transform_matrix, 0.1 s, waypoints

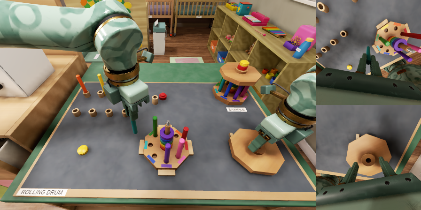R 392 -302 74, 0 0 -100, 41 -91 0, 60. L 442 72 146, 0 0 -100, -75 -67 -1, 13. Base. Head 0 46. Camera 197 0 439, 69 0 -73, 0 -100 0
right matrix: 0.914 0.405 0.000 0.392 0.405 -0.914 0.005 -0.302 0.002 -0.005 -1.000 0.074; gripper: 0.060
left matrix: 0.666 -0.746 0.004 0.442 -0.746 -0.666 0.005 0.072 -0.001 -0.006 -1.000 0.146; gripper: 0.013
base: 0.000 0.000 0.000
head: 0.000 0.811

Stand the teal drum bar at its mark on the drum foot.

right matrix: 0.914 0.405 0.000 0.392 0.405 -0.914 0.006 -0.302 0.003 -0.005 -1.000 0.074
left matrix: 0.665 -0.747 0.004 0.419 -0.747 -0.665 0.001 0.038 0.002 -0.004 -1.000 0.146; gripper: 0.000
head: 0.009 0.812
